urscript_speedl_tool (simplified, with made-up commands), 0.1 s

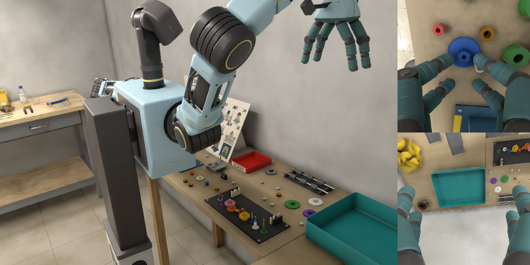R 281 136 724, 0 100 0, -45 0 89, 112, tips 19 -66 131, 19 66 131, -19 66 131, -19 -66 131. L -252 696 1561, 0 100 0, 80 0 60, 21, tips 18 19 131, 19 -19 131, -19 -19 131, -19 19 131. Base. Camera 727, -3 36 93, 100 8 0

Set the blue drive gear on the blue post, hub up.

right: speedl(in_tool([0.000, 0.000, 0.000, 0.00, 0.00, 0.00]), a=5)
right: rq_move(0)
right: set_thumb([0.000, 0.000, 0.000])
right: set_index([0.000, 0.000, 0.000])
right: set_middle([0.000, 0.000, 0.000])
right: set_ring([0.000, 0.000, 0.000])
left: speedl(in_tool([0.003, 0.001, 0.009, 0.00, 0.00, 0.00]), a=5)
left: rq_move(207)
left: set_thumb([0.000, 0.000, 0.000])
left: set_index([0.000, 0.000, 0.000])
left: set_middle([0.000, 0.000, 0.000])
left: set_ring([0.000, 0.000, 0.000])
set_base([0.000, 0.000, 0.00])
